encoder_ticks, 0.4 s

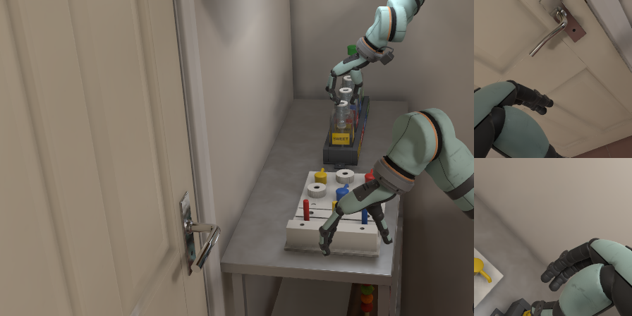R joints 55 89 -65 132 68 -79 108, 417 -318 186, 1 0 -100, 97 -25 1, 22, tips 12 22 104, 20 57 105, 5 57 105. L joints 27 27 2 114 65 -126 64, 490 291 191, 0 1 -100, -100 -9 0, 81, tips 13 10 103, 18 -89 104, 3 -89 105. Torso joints 340. Base. Camera 649 1265 828, 2 -90 -44, -100 2 -7
2679,3061,1304,3551,2816,1148,3274,22,12,22,104,20,57,105,5,57,105,2359,2357,2066,3348,2790,611,2777,81,13,10,103,18,-89,104,3,-89,105,340,0,0,2048

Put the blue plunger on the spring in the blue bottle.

2741,2838,1256,3560,2845,886,3501,22,13,22,104,20,57,105,5,57,105,2359,2357,2067,3350,2792,609,2779,81,13,10,103,18,-89,104,3,-89,105,340,0,0,2048
